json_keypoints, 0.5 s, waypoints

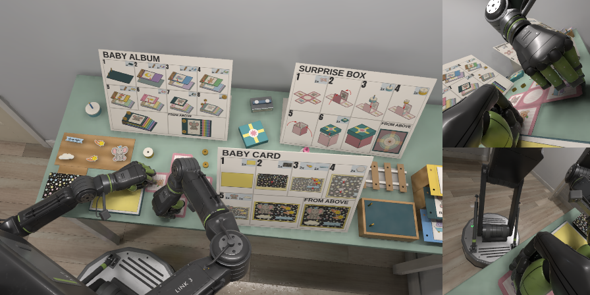R 372 -87 14, -1 -22 -98, -83 55 -11, 0, tips 22 45 80, 18 49 125, 6 44 75, -10 40 66, -22 38 59. L 428 37 11, 40 -34 -85, -75 41 -52, 0, tips 22 -44 80, 17 -48 125, 6 -44 75, -10 -40 66, -22 -39 59. Base. Camera 220 -365 1147, 35 22 -91, 54 -84 0
{"right": {"points": [373.5, -60.5, 131.1, 380.7, -92.2, 15.2, 364.1, -81.3, 12.9], "thumb": [21.6, 44.5, 80.2], "index": [17.8, 49.3, 125.0], "middle": [5.8, 43.9, 74.9], "ring": [-9.9, 40.5, 66.4], "little": [-22.4, 38.3, 59.4]}, "left": {"points": [379.8, 77.6, 113.2, 420.6, 40.8, 6.1, 435.6, 32.5, 16.5], "thumb": [21.5, -44.0, 80.2], "index": [17.1, -48.4, 124.7], "middle": [5.9, -43.6, 74.7], "ring": [-9.9, -40.3, 66.4], "little": [-22.4, -39.2, 59.5]}, "base": [0.0, 0.0, 0.000]}

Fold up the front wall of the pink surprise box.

{"right": {"points": [396.2, -46.8, 170.2, 405.1, -77.1, 54.0, 388.6, -66.1, 51.6], "thumb": [21.8, 44.4, 80.5], "index": [17.6, 43.4, 122.6], "middle": [6.2, 43.8, 75.6], "ring": [-9.9, 40.1, 66.5], "little": [-22.4, 38.3, 59.3]}, "left": {"points": [381.2, 77.4, 110.2, 421.2, 40.6, 2.7, 436.3, 32.3, 13.0], "thumb": [20.6, -44.1, 80.2], "index": [17.0, -47.5, 124.8], "middle": [6.1, -43.5, 75.0], "ring": [-10.1, -40.3, 66.6], "little": [-22.4, -39.3, 59.4]}, "base": [0.2, 0.1, 0.001]}
